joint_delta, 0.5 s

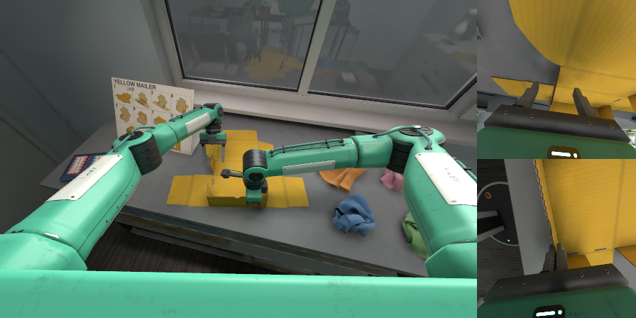R joints 76 25 -103 112 71 -78 1, 448 -42 63, -1 -1 -100, 100 0 -1, 3. L joints 70 6 -84 33 93 -107 28, 653 120 44, -58 -1 -81, 0 -100 1, 70. Torso joints 711. Base. Head 1 50. Camera 134 1 677, 64 1 -77, 2 -100 0

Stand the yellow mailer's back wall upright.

R497502500499501504497497 L500503501506498502503455
